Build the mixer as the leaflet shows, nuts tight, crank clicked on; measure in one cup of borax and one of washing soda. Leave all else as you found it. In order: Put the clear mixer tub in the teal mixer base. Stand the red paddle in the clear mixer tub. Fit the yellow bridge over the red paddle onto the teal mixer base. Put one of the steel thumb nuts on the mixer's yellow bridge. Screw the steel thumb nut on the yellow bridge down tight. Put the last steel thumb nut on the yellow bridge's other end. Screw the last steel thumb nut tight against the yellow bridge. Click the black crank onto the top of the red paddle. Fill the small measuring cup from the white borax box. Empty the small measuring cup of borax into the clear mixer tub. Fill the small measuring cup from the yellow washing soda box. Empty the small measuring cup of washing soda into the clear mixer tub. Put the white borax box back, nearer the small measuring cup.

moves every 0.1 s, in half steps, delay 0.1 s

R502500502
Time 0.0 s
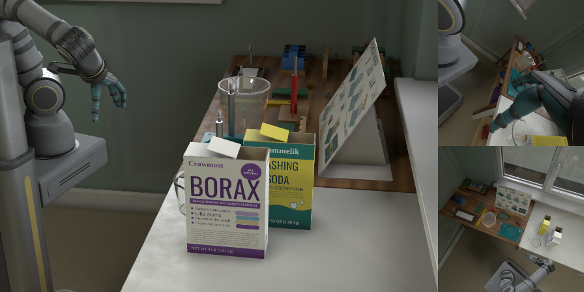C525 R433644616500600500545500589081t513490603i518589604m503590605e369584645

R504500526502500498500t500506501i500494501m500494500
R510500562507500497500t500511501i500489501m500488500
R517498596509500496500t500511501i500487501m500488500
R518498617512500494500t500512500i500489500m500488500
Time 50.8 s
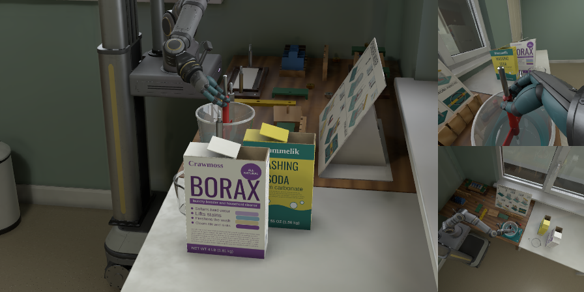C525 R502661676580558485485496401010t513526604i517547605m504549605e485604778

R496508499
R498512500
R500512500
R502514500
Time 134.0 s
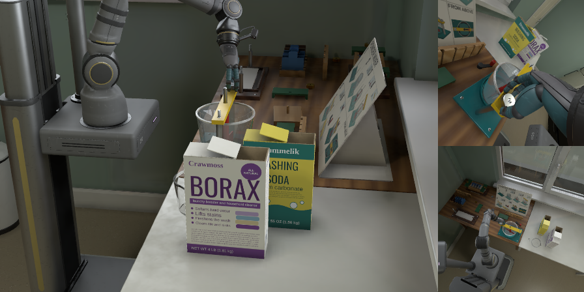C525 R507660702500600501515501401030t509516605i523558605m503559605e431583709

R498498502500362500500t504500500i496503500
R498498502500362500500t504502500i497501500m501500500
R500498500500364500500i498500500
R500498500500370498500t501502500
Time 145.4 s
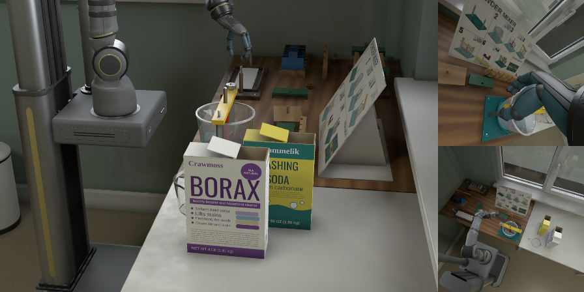C525 R513643728500600500571500430041t512512604i518566605m504566605e418581733

B502530500
B502514500
B509507500
B523511500
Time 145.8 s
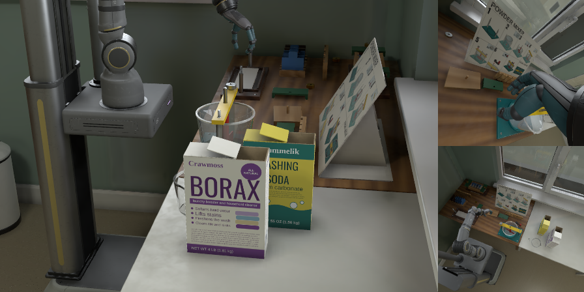C525 R516643738500600500571500430041t512512604i518566605m504566605e420581741

B538519500
B546525500
B548526500
B542523500
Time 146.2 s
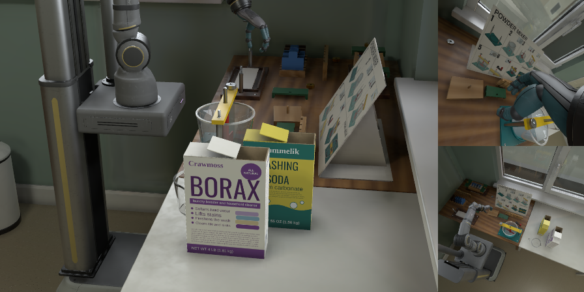C525 R532643743500600500571500430041t512512604i518566605m504566605e438581747

B531517500
B515508500
hold
hold
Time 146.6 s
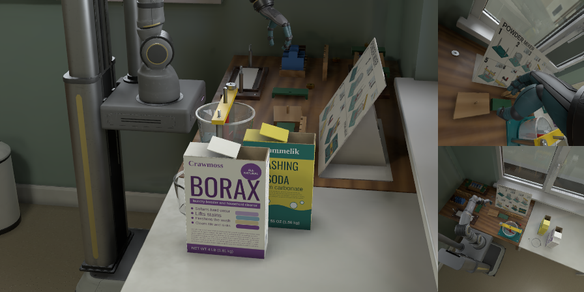C525 R544643748499600500571500430041t512512604i518566605m504566605e447581750

hold
hold
hold
hold
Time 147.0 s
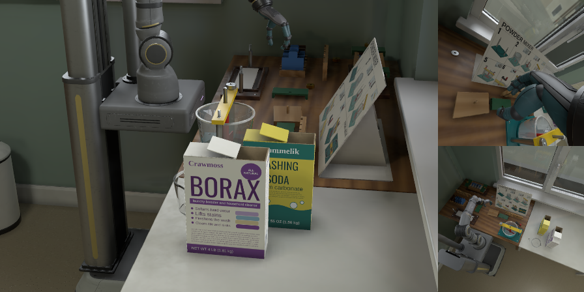C525 R543643747500600500571500430041t512512604i518566605m504566605e447581750

R542518512500484500500i500501500
R585538523500470500500
R622558534500458500500
R635568537500458500500
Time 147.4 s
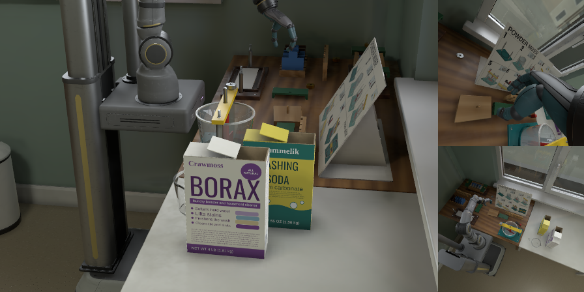C525 R552647750499600500579500438042t512512604i518567605m504566605e455581750

R634576535500462498500
R632582534500468498500
R630588532500474498500
R628592531500476498500
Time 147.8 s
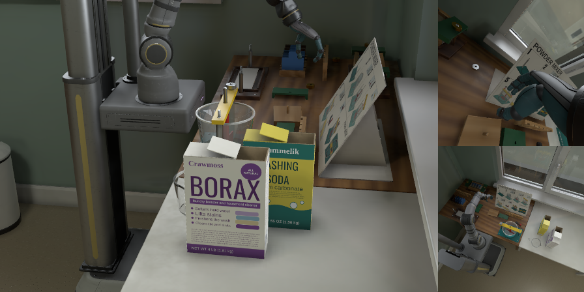C525 R572659755499600499589501453042t512512604i518567605m504566605e475586752

R627594529500478498500
R627594529500480498500
R625594528502480498500
R625592528503482497500
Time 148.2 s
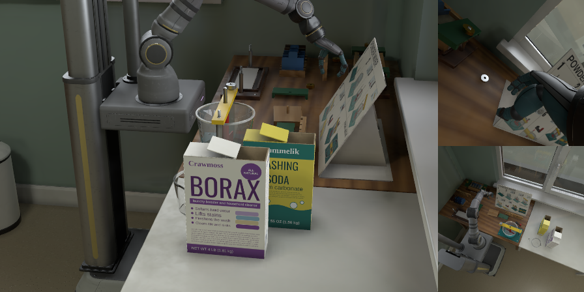C525 R589672759499600499593501462042t512512604i518567605m504566605e490595753

R621590528503482497500
R612582523501482496500
R584564517
R553542510500492498500
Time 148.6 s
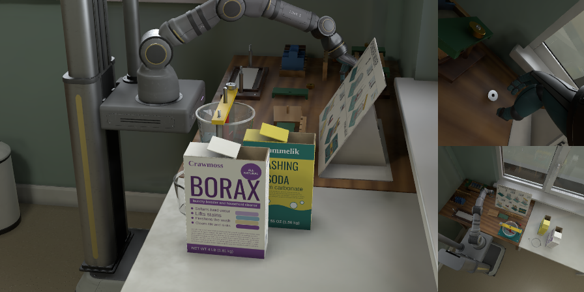C525 R607685764499600500596501472042t512512604i518567605m504566605e506614754

R528520504500496498500
hold
hold
hold
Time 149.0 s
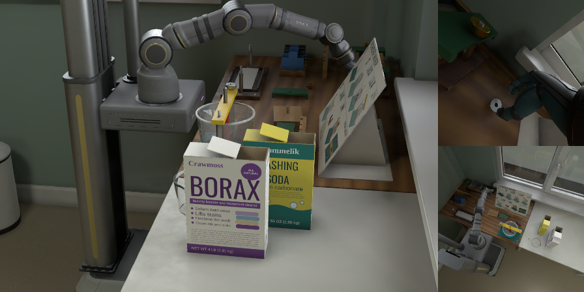C525 R613689765500600500597500474042t512512604i518567605m504566605e511625755

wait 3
R498498500
R498496500
hold
hold
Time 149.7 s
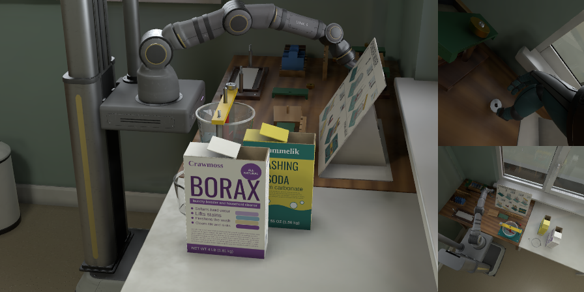C525 R612689765500600500597500474042t512512604i518567605m504566605e511624755

hold
R496528499
R494554499
R494570499
R496562499
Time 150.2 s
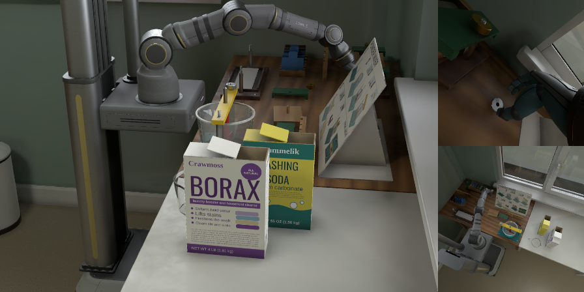C525 R612692765500600500597500474042t512512604i518567605m504566605e511625755

R496542499
hold
hold
hold
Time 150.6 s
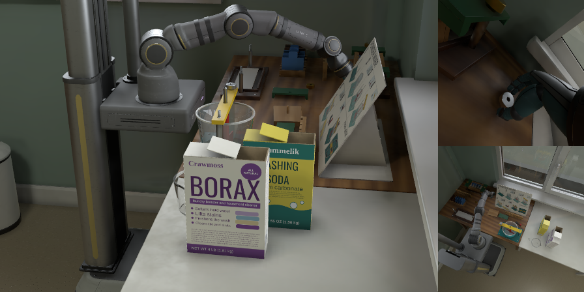C525 R612700765500600500597500474042t512512604i518567605m504566605e512628755

hold
Rt500503500i500498500m500498500
Rt500505500i500495500m500495500
hold
Rt500504500i500496500m500495500
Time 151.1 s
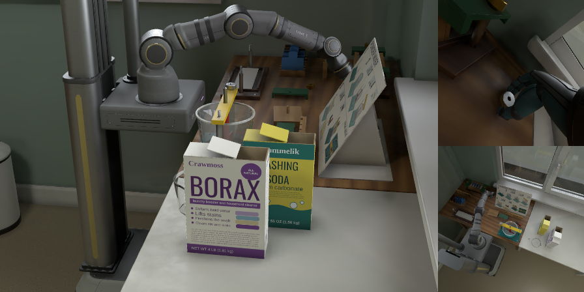C525 R611700765500600500597500474036t512515604i518564605m504563605e512628755

Rt500504500i500496500m500495500
Ri500496500m500495500
Rt500504500i500496500m500495500
Rt500504500i500496500m500495500
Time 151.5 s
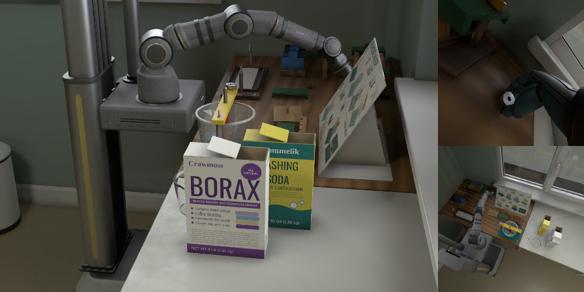C525 R611700765500600500597500474027t513519604i518559605m504557605e512628755

Rt500499500i500496500m499500500
Rt500504499i500499499m500499499
Rt501512497i500495498m500497498
Rt502519495i500491498m500494498
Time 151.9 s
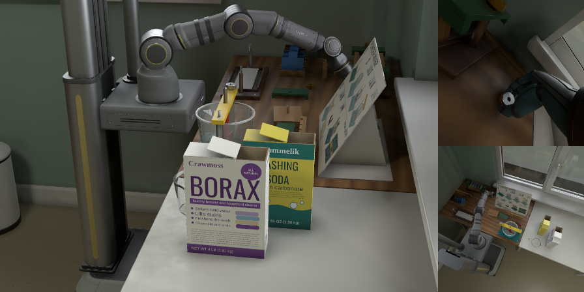C525 R611700765500600500597500474025t513519604i518557605m503556605e512628755

R500494500t501514497i500493499m500495499
R498476500
R494452499i499492498m500494498
R473430492500496500500
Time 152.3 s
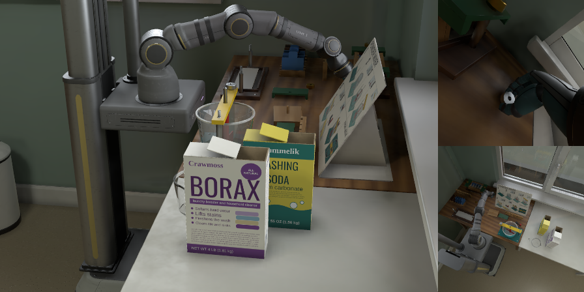C525 R611699765500600500597500474022t513522604i518557605m503557606e512626755

R448418484500492500500
R419414477500488500500
R399414473500486500500t501515496i500491498m501494498
R389414473500486500500t501517495i500490497m501493498
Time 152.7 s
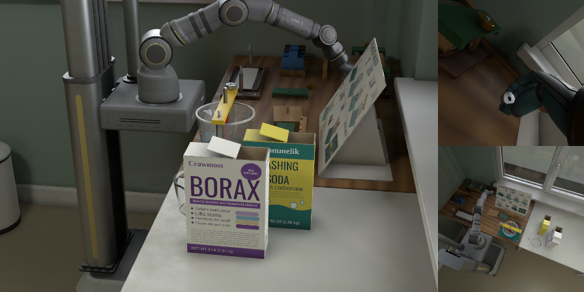C525 R606689764500600500597500477022t513522604i517556605m503556605e507615753

R385414472500486502500t501519494i500489496m501492497
R385414472500486502500
R385414472500484502500
R387416472500484502500i499490497
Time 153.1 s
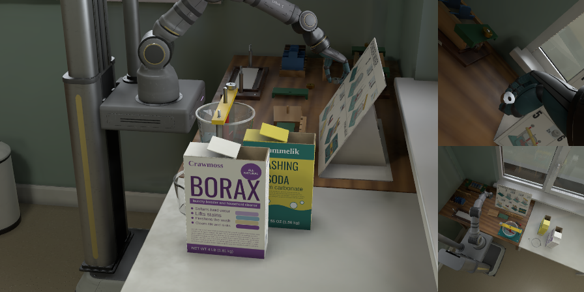C525 R587674759501600500599499485021t513522604i518556605m504556605e487593748

R388416470500484502500
R387416472500484502500
R393420474500486502500
R421440480500490502500
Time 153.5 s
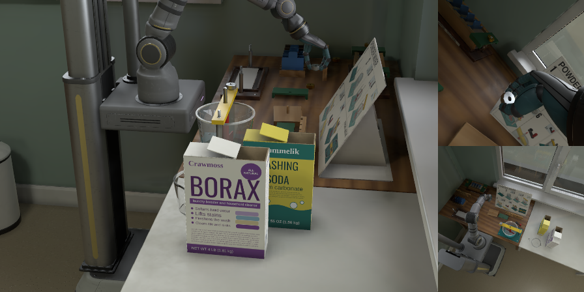C525 R569661755501600500600499494021t513522604i518556605m504556605e468584746

R453466489
hold
hold
hold
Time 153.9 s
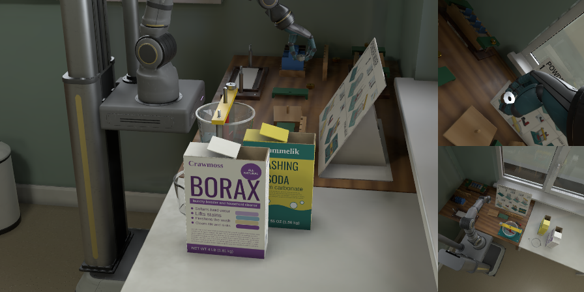C525 R561655753500600500600500497021t513522604i518556605m504556605e461582748

hold
B499499500
B492495500
B479487500
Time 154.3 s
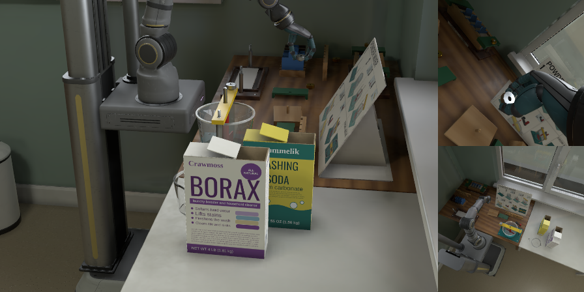C525 R561655753500600500600500497021t513522604i518556605m504556605e460582748

B465479500
B456473500
B454472500
B459475500
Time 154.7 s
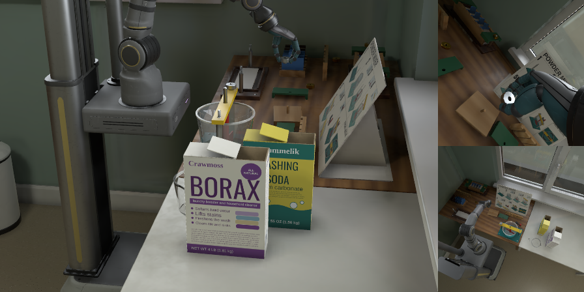C525 R543655746500600500600500497021t513522604i518556605m504556605e444582741

B470482500
B485491500
B496492500
B500485500
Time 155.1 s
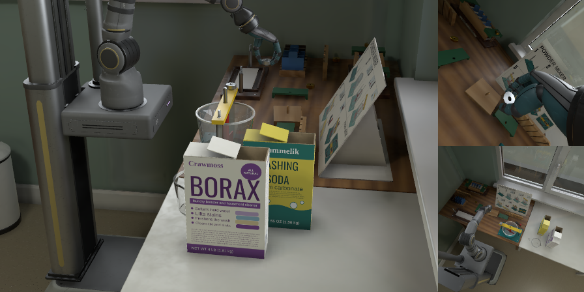C525 R535655742500600500600500497021t513522604i518556605m504556605e435582737

B500472500
B499459500
B498448500
B498439500
